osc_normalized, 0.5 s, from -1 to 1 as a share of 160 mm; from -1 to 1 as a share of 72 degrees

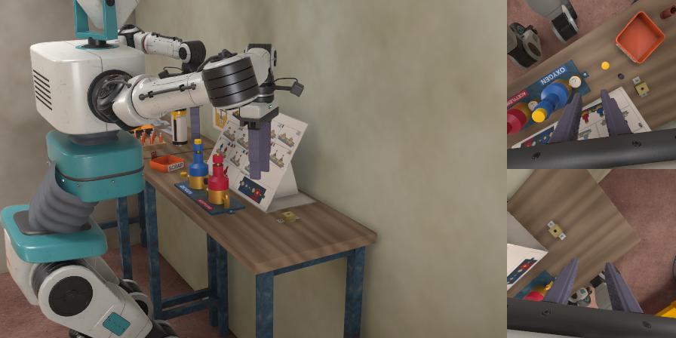R 341 -292 164, 0 1 -100, -78 -63 0, 48. L 377 139 121, 0 -1 -100, 40 92 0, 34. Base. Camera -354 -1477 629, 47 82 -32, 87 -50 0

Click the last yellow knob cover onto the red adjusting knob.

[0.000, 0.000, 0.000, 0.000, 0.000, 0.000, 0.25, -0.116, 0.304, -0.496, 0.003, -0.004, 0.283, 0.47, 0.000, 0.000, 0.000]
